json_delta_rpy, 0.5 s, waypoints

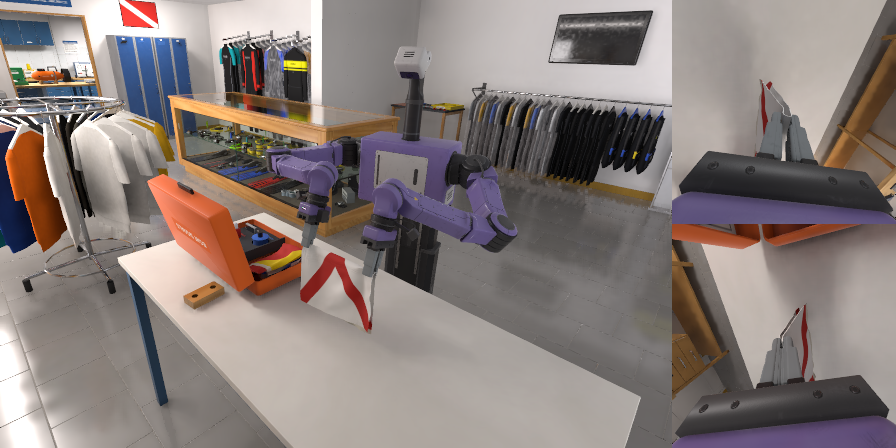R 536 -119 245, 33 -6 -94, -93 17 -33, 3. L 578 118 245, 32 -5 -95, 93 -16 32, 12. Base. Camera 1374 487 776, -78 -47 -41, -52 85 2

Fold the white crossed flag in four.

{"right": {"position": {"x": -4.5, "y": -0.6, "z": -0.1}, "rotation": {"roll": -0.2, "pitch": -0.3, "yaw": -3.9}, "grip": 0.00}, "left": {"position": {"x": 12.0, "y": -3.7, "z": -0.6}, "rotation": {"roll": -0.1, "pitch": -1.1, "yaw": -4.0}, "grip": 0.06}}
